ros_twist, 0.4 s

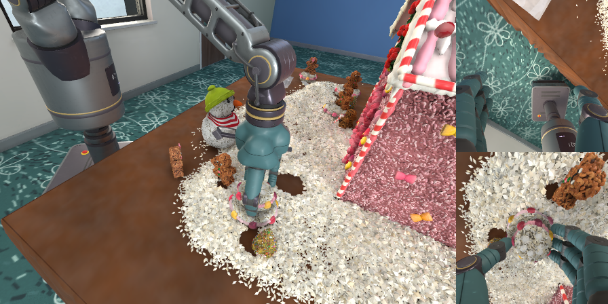R 709 -805 837, 6 -3 -100, 45 89 0, 89, tips 0 -63 232, 37 57 234, 0 55 234, -37 56 235. L 715 266 1084, 0 0 -100, 0 -100 0, 202, tips 0 120 232, 37 -117 234, 0 -117 234, -37 -117 234. Camera 528 -1197 1307, 17 76 -62, 98 -17 6

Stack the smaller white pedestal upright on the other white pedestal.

right_twist: {linear: {x: 0.000, y: 0.000, z: -0.001}, angular: {x: 0.00, y: 0.00, z: 0.00}}
right_gripper: {position: 0.097}
right_thumb: {thumb_x: 0.000, thumb_y: -0.017, thumb_z: 0.000}
right_index: {index_x: 0.000, index_y: 0.012, index_z: 0.000}
right_middle: {middle_x: 0.000, middle_y: 0.013, middle_z: 0.001}
right_ring: {ring_x: 0.000, ring_y: 0.012, ring_z: 0.000}
left_twist: {linear: {x: 0.000, y: 0.000, z: 0.000}, angular: {x: 0.00, y: 0.00, z: 0.00}}
left_gripper: {position: 0.202}
left_thumb: {thumb_x: 0.000, thumb_y: 0.000, thumb_z: 0.000}
left_index: {index_x: 0.000, index_y: 0.000, index_z: 0.000}
left_middle: {middle_x: 0.000, middle_y: 0.000, middle_z: 0.000}
left_ring: {ring_x: 0.000, ring_y: 0.000, ring_z: 0.000}
